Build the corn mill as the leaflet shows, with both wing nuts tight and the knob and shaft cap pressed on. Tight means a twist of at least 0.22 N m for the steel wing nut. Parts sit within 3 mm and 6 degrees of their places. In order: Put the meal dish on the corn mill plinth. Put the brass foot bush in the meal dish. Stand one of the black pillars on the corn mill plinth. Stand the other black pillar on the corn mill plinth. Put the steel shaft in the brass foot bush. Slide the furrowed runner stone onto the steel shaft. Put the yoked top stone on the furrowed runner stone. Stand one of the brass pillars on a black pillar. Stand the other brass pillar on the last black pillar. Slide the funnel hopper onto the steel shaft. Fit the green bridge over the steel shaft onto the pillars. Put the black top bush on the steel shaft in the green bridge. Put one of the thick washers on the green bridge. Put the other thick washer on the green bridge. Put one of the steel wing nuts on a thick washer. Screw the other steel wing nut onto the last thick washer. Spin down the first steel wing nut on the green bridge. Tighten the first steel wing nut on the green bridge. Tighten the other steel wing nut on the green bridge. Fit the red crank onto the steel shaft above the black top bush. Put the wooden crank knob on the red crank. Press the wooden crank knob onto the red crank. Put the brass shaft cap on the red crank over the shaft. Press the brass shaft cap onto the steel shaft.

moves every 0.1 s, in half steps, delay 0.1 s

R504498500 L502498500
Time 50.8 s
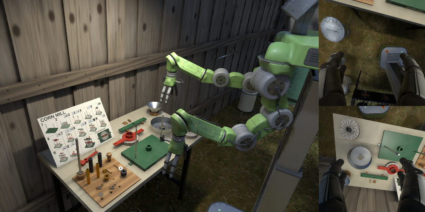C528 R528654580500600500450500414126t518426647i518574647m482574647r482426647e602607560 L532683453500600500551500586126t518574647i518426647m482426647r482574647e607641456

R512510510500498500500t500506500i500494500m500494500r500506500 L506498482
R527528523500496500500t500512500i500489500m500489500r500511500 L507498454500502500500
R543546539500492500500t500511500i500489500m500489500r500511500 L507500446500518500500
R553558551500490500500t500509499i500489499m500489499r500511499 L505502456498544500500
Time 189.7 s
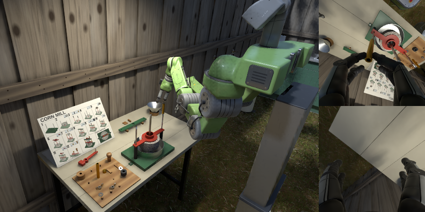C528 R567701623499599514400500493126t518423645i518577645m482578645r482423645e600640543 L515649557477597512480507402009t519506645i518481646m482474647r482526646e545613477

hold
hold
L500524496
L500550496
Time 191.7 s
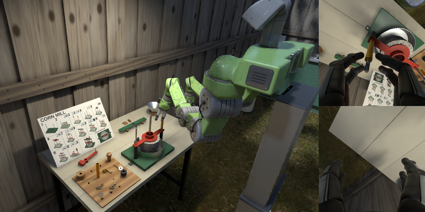C528 R567701623499599514400500493126t518423645i518577645m482578645r482423645e600639543 L515680557477597512480507402026t519516642i518474645m482474647r482526646e546628474

hold
Lt500502503i500502501
hold
L500500498
hold
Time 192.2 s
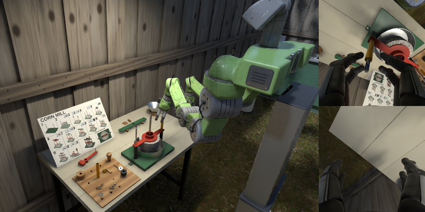C528 R568701623499599514400500493126t518423645i518577645m482578645r482423645e600639543 L515680557477597512480507402037t519526647i518473647m482474647r482526646e546628474

hold
hold
L510472494
L518444492
L518428492
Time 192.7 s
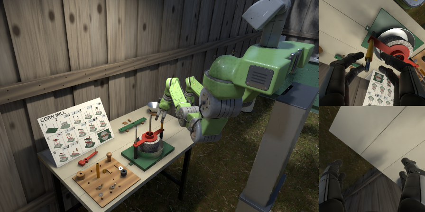C528 R567701623499599514400500493126t518423645i518577645m482578645r482423645e600639543 L515678557477597512480507402036t519526647i518474647m482474647r482526646e546628474

L510422490
L482418484496502500500
L450416479494504500500
L431418476494506500500
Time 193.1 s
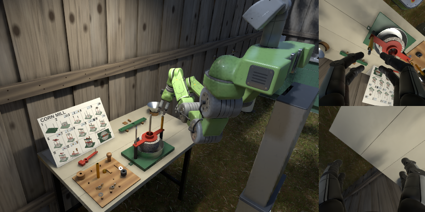C528 R568701623499599514400500493126t518423645i518577645m482578645r482423645e600639543 L516662555477597512479507402036t519526647i518474647m482474647r482526646e546622474

L425422472494506502500
L421436464494504502500
L417452454494506502500
Re498496504 L417482442496506502500e460506481
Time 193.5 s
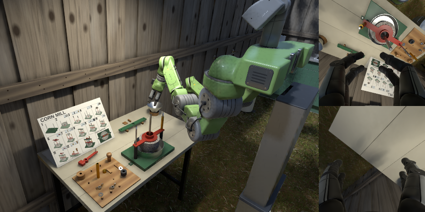C528 R567701623499599514400500493126t518423645i518577645m482578645r482423645e600639543 L500646549476597509475503403036t519526647i518474647m482474647r482526646e539613475

L420512432498506502500e465530467
Re498498504 L428538428498506500500e471544461
L434550427498506500500
L438558427
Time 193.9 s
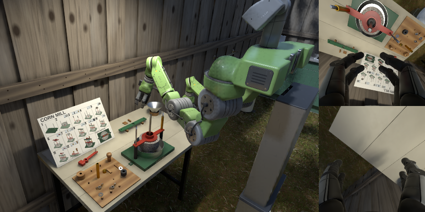C528 R568701622499599514400500493126t518423645i518577645m482578645r482423645e600640543 L483648536476597508470501404036t519526647i518474647m482474647r482526646e531617468

L440558427500504502500
L440558429500506502500
L438558429500506500500
L438558429500506500500
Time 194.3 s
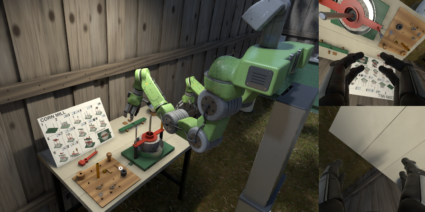C528 R568701623499599514400500493126t518423645i518577645m482578645r482423645e600639543 L470660521476597509467500406036t519526647i518474647m482474647r482526646e528628458

L438558427500504502500
L438558427500504502500
L440558429500506502500
L440558429500506502500
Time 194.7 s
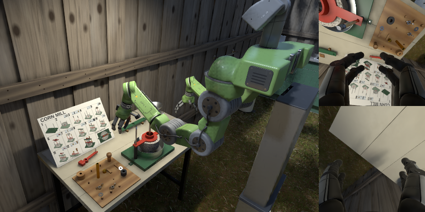C528 R567701623499599514400500493126t518423645i518577645m482578645r482423645e600639543 L456673506477597510463500407036t519526647i518474647m482474647r482526646e525635449

L440558429
L438556429500504502500
L438556429500506502500
L440556429500506502500
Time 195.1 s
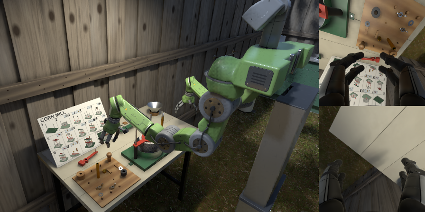C528 R567701622499599514400500493126t518423645i518577645m482578645r482423645e600639543 L443686491477597510459500409036t519526647i518474647m482474647r482526646e521640442

L444552435502504502500
L457542449
L471528465500502502500
L488512482
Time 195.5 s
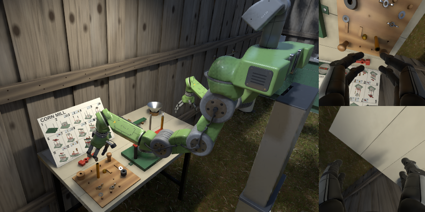C528 R567701622499599514400500493126t518423645i518577645m482578645r482423645e600639543 L431697478477597512456501410036t519526647i518474647m482474647r482526646e516642438

L498502494
hold
hold
hold
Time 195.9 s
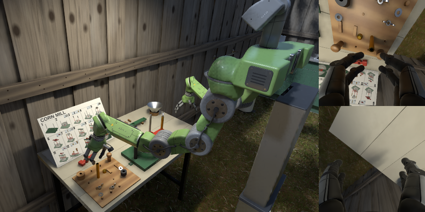C528 R567701622499599514400500493126t518423645i518577645m482578645r482423645e600639543 L429699476477597512456500410036t519526647i518474647m482474647r482526646e515642437

hold
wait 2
L502498500
hold
L502498500
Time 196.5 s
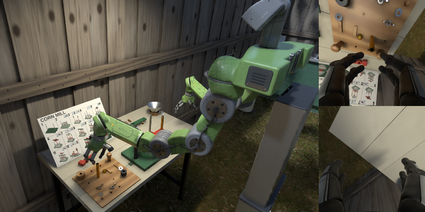C528 R567701622499599514400500493126t518423645i518577645m482578645r482423645e600639543 L429699476477597512456500410036t519526647i518474647m482474647r482526646e515642437

hold
hold
L502522498
L502544498
L502546496
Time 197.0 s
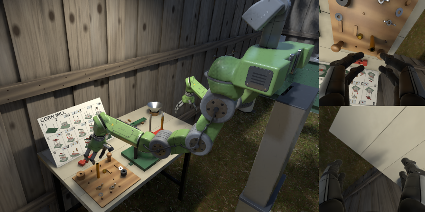C528 R567701622499599514400500493126t518423645i518577645m482578645r482423645e600639543 L429701476477597512456500410036t519526647i518474647m482474647r482526646e515642437

L502534498500500500500
L502520498
L502504498
hold
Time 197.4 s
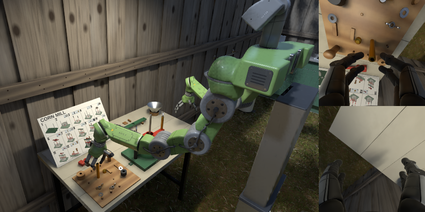C528 R567701622499599514400500493126t518423645i518577645m482578645r482423645e600639543 L429709476477597511456500410036t519526647i518474647m482474647r482526646e514644437

hold
Lt499491500i500509500
Lt499486501i500514497
Lt500486500i500515495
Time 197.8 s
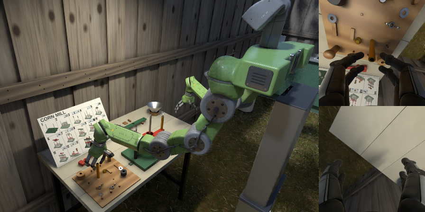C528 R567701622499599514400500493126t518423645i518577645m482578645r482423645e600639543 L429709476477597511456500410033t519524647i518475647m482474647r482526646e515644437

Li500515495
Lt500495499i500514494
Lt500492498i500514494
Lt500488496i500514493
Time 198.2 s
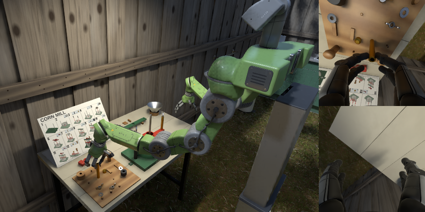C528 R567701622499599514400500493126t518423645i518577645m482578645r482423645e600639543 L429709476477597511456500410011t519514648i518487644m482474647r482526646e515644437

Lt500484494i500514493
Lt500481492
Lt500479490
Lt500478489
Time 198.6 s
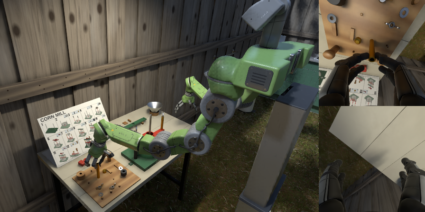C528 R567701622499599514400500493126t518423645i518577645m482578645r482423645e600639543 L429709476477597511456500410009t518512648i518487644m482474647r482526646e515644437

hold
L502494500
L502480500
L502466498
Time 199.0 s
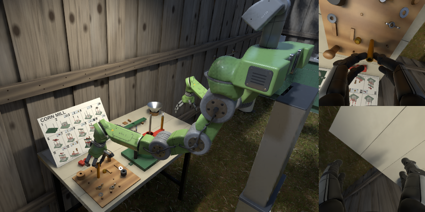C528 R567701622499599514400500493126t518423645i518577645m482578645r482423645e600639543 L429709476477597511456500410009t518508646i518483644m482474647r482526646e515644437

L502462498
L502468498
L500480498
hold
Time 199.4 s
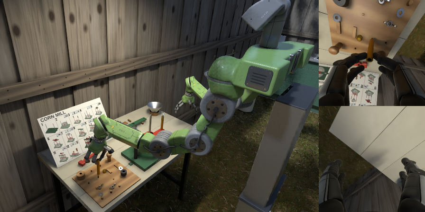C528 R567701622499599514400500493126t518423645i518577645m482578645r482423645e600639543 L430702476477597512456500410009t518508646i518483644m482474647r482526646e515643437

hold
hold
L516476510500504500500
L530454521500506500500
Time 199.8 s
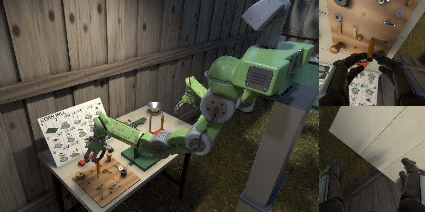C528 R567701622499599514400500493126t518423645i518577645m482578645r482423645e600639543 L429702476477597511456500410009t518508646i518483644m482474647r482526646e515642437

L543438531500506500500e518498510
L551428539500508498500e518494514
L553422541500510498500e514488516
L553420541500510498500
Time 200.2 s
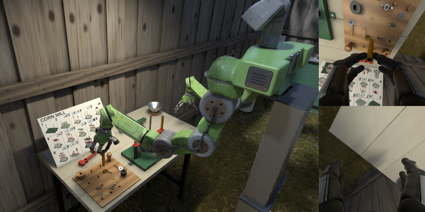C528 R567701622499599514400500493126t518423645i518577645m482578645r482423645e600639543 L437690482477597513451500413009t518508646i518483644m482474647r482526646e519642438

L553422541500508498500
L553420543500508498500
L553422541500510498500
L553420541500510498500
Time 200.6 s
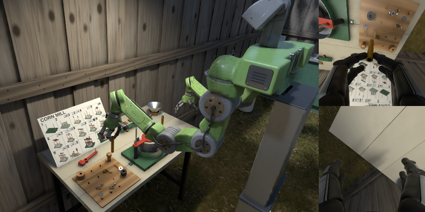C528 R567701622499599514400500493126t518423645i518577645m482578645r482423645e600639543 L448673492478597514446500416009t518508646i518483644m482474647r482526646e523638442

L553422541500508498500
L555422541500508498500
L557424543500510498500
L557428543502510498500
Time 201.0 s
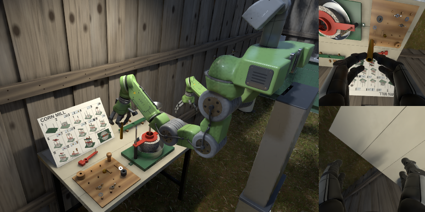C528 R567701622499599514400500493126t518423645i518577645m482578645r482423645e600639543 L460656501479597515441500419009t518508646i518482644m482474647r482526646e525631446

L559434547502510496500
L561446547502508496500
L551462537504506496500
L537478523504504496500
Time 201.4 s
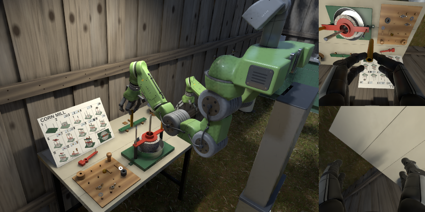C528 R567701622499599514400500493126t518423645i518577645m482578645r482423645e600639543 L472643511481597518435502424009t518508646i518482644m482474647r482526646e528622450

L518490512
hold
hold
hold
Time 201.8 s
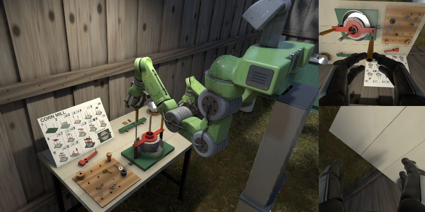C528 R568701623499599514400500493126t518423645i518577645m482578645r482423645e600639543 L477640515483597519434504425009t518507646i518482644m482474647r482526646e530620452

L502498496500502500500
hold
hold
hold
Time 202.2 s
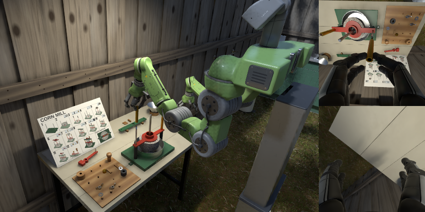C528 R567701623499599514400500493126t518423645i518577645m482578645r482423645e600639543 L477640515483597520434504425009t518507646i518482644m482474647r482526646e530620452

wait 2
L500498496
L500498494
hold
L500498496
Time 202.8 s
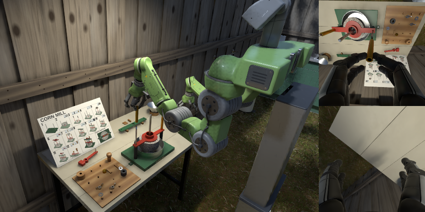C528 R567701623499599514400500493126t518423645i518577645m482578645r482423645e600639543 L477640515483597520434504425009t518507646i518482644m482474647r482526646e530620451

hold
hold
L504514494
L506530494
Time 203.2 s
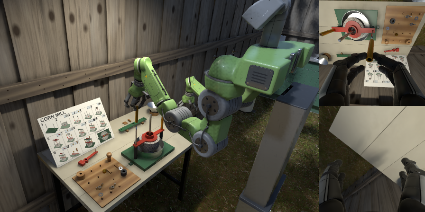C528 R567701623499599514400500493126t518423645i518577645m482578645r482423645e600639543 L477640515483597520434504425009t518507646i518482644m482474647r482526646e530620451

L502530496
L498520498
L498514500
L498514500
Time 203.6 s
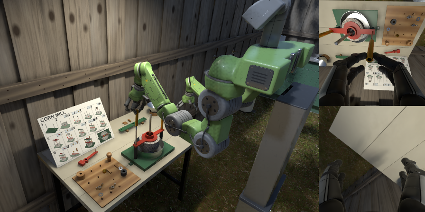C528 R567701622499599514400500493126t518423645i518577645m482578645r482423645e600639543 L477646514483597520434504425009t518507646i518482644m482474647r482526646e530624450

L500514500
L502512496
hold
hold
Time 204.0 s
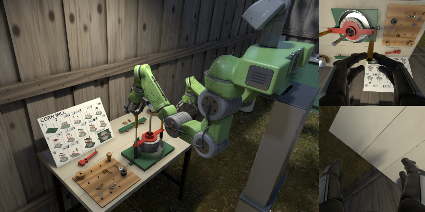C528 R567701623499599514400500493126t518423645i518577645m482578645r482423645e600639543 L477649515483597519434504425009t518507646i518482644m482474647r482526646e531626450

hold
hold
L500524498
L500550498
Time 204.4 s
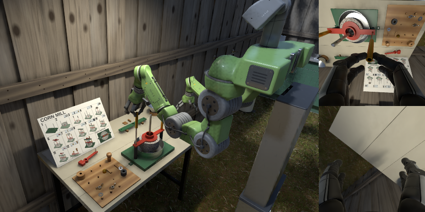C528 R567701623499599514400500493126t518423645i518577645m482578645r482423645e600639543 L477650515483597520434504425009t518507646i518482644m482474647r482526646e531626450

L502562496
L502564496
L502566496
L502564498
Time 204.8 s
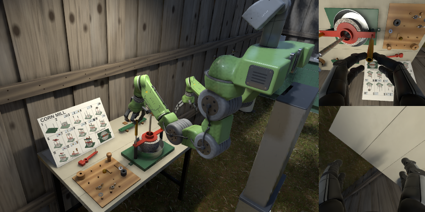C528 R567701623499599514400500493126t518423645i518577645m482578645r482423645e600639543 L477664515484597519434504425009t518507646i518482644m482474647r482526646e532633448

L502560498
L500554496
L500540496
L502526496
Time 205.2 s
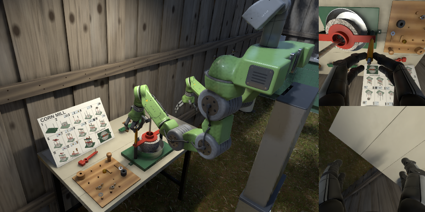C528 R567701623499599514400500493126t518423645i518577645m482578645r482423645e600639543 L476677515483597519434504425009t518507646i518482644m482474647r482526646e534639446

L502512498
hold
hold
Lt500511500i500499499
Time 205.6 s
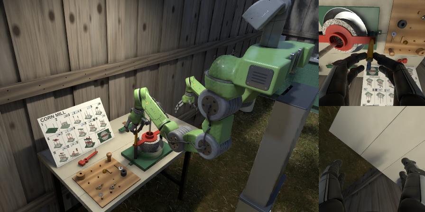C528 R568701622499599514400500493126t518423645i518577645m482578645r482423645e600639543 L477679515483597520434504425009t518507646i518482644m482474647r482526646e535641445

Lt500510498i500493499
Lt500509497i500493498
L500500496t500512498i500492499
Lt500511501i500493501
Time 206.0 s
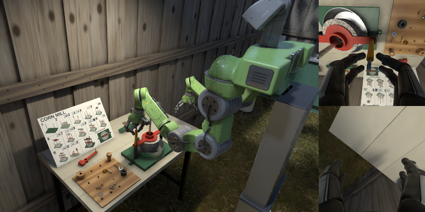C528 R567701623499599514400500493126t518423645i518577645m482578645r482423645e600639543 L477679515483597520434504425024t518517644i518477643m482474647r482526646e535641445

Lt500508503i500497503
Li500500503
Li500501502
Li500501501
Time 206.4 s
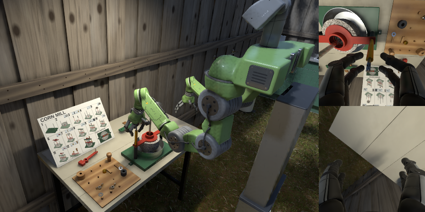C528 R567701622499599514400500493126t518423645i518577645m482578645r482423645e600639543 L477679515483597520434504425038t518527646i518473645m482474647r482526646e535641445

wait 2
R478498495502500500500t500495497i500506497m500505497r500495497 L508474492t500499500
R452498491506500500500t500493496i500507496m500506496r500493496 L514448486
R430498490510500502500 L514434480
R418498488512500502500 L509430472500498498500
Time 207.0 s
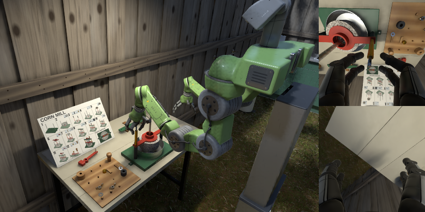C528 R562701622499599515400500493126t518419643i518581643m482581643r482419643e598638543 L478674514483597520434504425037t518526647i518474646m482474647r482526646e535639445

R414496488512498502500 L491436454496494500500
R418498488510498502500 L470450435492492500500
R438498489508500502500 L458486421492490498500
R460498493506500500500 L454522415494490498500
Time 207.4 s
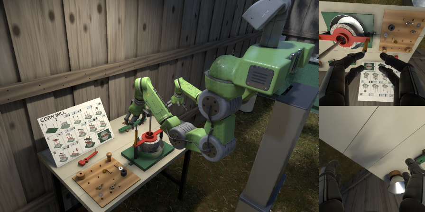C528 R545701620498597523400500493126t518416641i518584641m482584641r482416641e589636542 L476661505482597517436502423036t518526646i518474646m482474647r482526646e535634442

R482498494 L456548415496490496500
L458556421496490496500
R502498498 L458558423496490498500
L460558425498490498500
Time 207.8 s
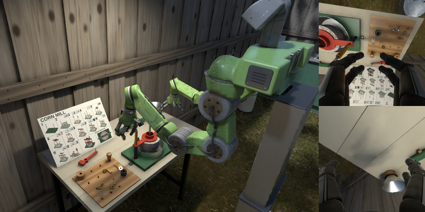C528 R539701620499597525400500493126t518416641i518584641m482584641r482416641e586635542 L467670487484598513442501419036t518526646i518474646m482474647r482526646e534637436

L460560425498490498500
L458560425498490498500
L458560425498492498500
L460560425496492498500
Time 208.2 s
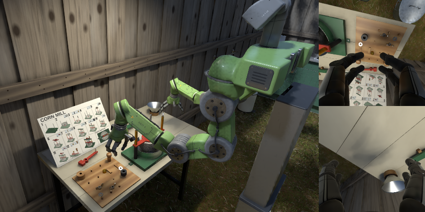C528 R539701620498597525400500493126t518416641i518584641m482584641r482416641e586635542 L458683471486598510448501415036t518526646i518474646m482474647r482526646e533642431

L460560427496490498500
L462556431498490498500
L471542445498494500500
L481526464498496500500
